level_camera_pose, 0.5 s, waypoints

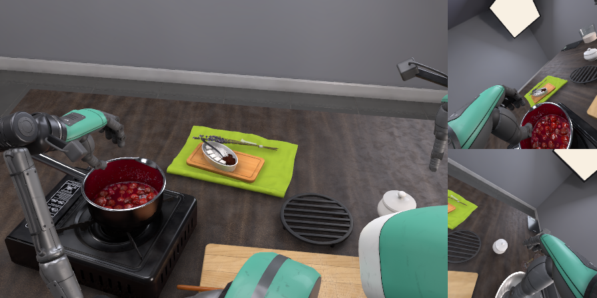R 404 480 679, 0 100 0, 44 0 90, 96, tips 15 -12 123, 21 106 124, 4 106 125, -13 107 122, -28 104 102. L -196 547 713, 23 92 31, -44 38 -81, 41, tips 16 -24 123, 21 -77 125, 4 -81 125, -12 -83 122, -27 -85 109. Camera 831, 2 59 80, 100 -4 0
R601620420500600500544500590096t500500500i500500500m500500500r500500500l500500500 L451637428523592531456538419041t500500500i500500500m500500500r500500500l500500500

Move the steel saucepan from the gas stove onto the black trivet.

L426650430537581546460559429056t500512501i500495500m500498501r500501500
